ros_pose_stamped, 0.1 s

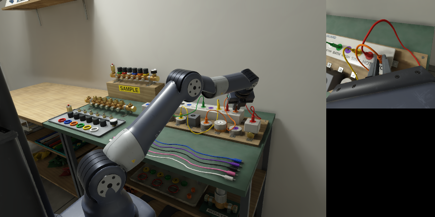R 775 -179 949, 53 30 -79, 50 -87 0, 11. Base. Camera -235 -432 1362, 77 53 -37, 54 -84 -8
pose: {position: {x: 0.7753, y: -0.1788, z: 0.9489}, orientation: {x: -0.915, y: -0.244, z: -0.311, w: 0.084}}
gripper: {position: 0.0114}
base: {forward: 0.0000, left: 0.0000, turn_left: 0.000}

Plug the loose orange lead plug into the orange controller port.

pose: {position: {x: 0.7742, y: -0.1791, z: 0.9346}, orientation: {x: -0.916, y: -0.243, z: -0.308, w: 0.084}}
gripper: {position: 0.0002}
